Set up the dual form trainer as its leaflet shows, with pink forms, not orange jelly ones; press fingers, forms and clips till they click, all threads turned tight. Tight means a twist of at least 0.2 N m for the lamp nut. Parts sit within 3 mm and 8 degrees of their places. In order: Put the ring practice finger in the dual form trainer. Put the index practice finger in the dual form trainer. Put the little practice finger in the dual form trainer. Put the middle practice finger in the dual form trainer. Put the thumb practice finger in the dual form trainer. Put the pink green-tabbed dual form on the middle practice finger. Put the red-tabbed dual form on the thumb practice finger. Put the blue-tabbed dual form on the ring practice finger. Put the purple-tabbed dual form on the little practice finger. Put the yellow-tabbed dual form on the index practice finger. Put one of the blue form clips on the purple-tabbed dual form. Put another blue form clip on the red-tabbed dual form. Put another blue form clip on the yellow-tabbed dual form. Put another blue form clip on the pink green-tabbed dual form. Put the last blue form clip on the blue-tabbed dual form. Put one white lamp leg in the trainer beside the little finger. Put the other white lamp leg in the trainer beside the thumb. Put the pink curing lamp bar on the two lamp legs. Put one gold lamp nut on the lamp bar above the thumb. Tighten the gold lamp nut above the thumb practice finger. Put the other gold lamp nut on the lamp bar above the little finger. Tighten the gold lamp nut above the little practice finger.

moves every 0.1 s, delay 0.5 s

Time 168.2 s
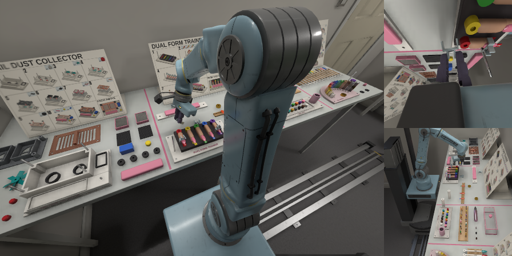C549 R483609356474594476565499424013e523521299

R516496482477463502500
R517498481478464499500
R517501479481469498500
R517504479485475497500
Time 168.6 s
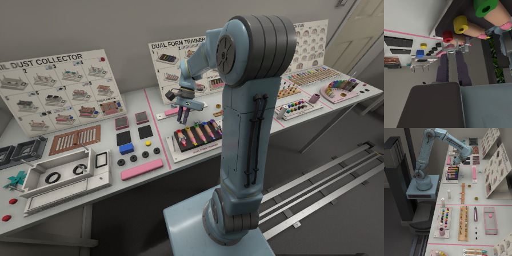C549 R488606350479577440594499466013e524525312

R513504482491484497500
R507504487496492498500
R504503493
hold
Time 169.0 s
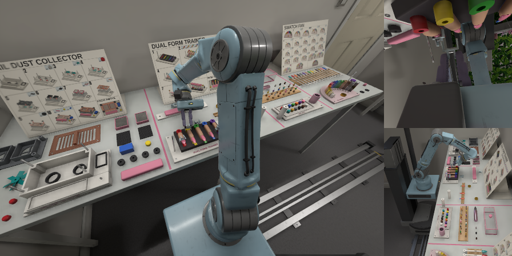C549 R495604342516552416598500519013e524531326

R500500500
hold
hold
hold
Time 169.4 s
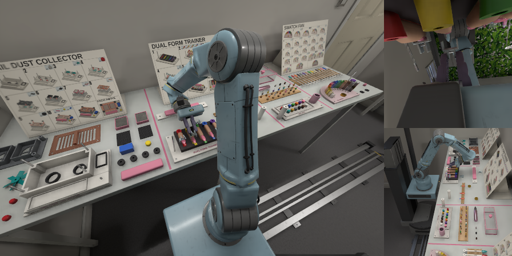C549 R499606335535541416592501538013e523533329

hold
R500505500
R500510500500500501500
R500510500
R500508500
R500507500
R500505500
